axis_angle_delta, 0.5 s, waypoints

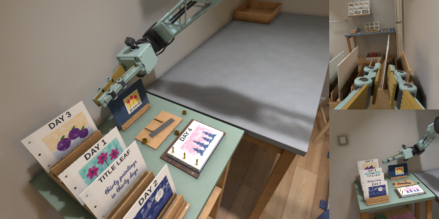R 1084 177 188, 10 97 -22, 96 -15 -22, 14. Base. Camera 664 544 574, 36 -66 -66, -90 -42 -7

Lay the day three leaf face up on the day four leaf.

position: 1.3 5.6 0.0; rotation: 0.35 -0.40 -0.85 2.0
base: 0.0 0.0 0.0
